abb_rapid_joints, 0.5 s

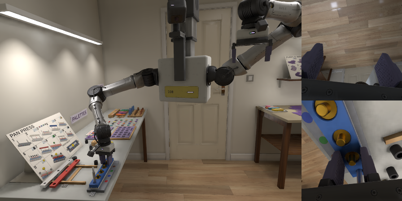R joints 64 60 -102 105 66 -61 44, 420 -340 831, 0 0 -100, 16 -99 0, 31. L joints -3 126 28 120 132 -90 41, 342 336 1347, 0 0 -100, 0 -100 0, 94. Torso joints 572. Base. Camera 1069 288 1333, -88 -44 -19, -44 90 -5
T_ROB_R: MoveAbsJ [64.1,60.3,-102.1,105.3,66.0,-61.0,43.6], vmax, fine, tool0;
T_ROB_R: g_MoveTo 31.2;
T_ROB_L: MoveAbsJ [-2.9,125.6,28.4,120.3,132.4,-90.1,40.6], vmax, fine, tool0;
T_ROB_L: g_MoveTo 94.0;
Set_torso [572.3];
Set_base [0.0,0.0,0.0];

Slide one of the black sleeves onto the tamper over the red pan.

T_ROB_R: MoveAbsJ [65.8,62.0,-101.2,107.9,67.1,-63.1,43.1], vmax, fine, tool0;
T_ROB_R: g_MoveTo 34.0;
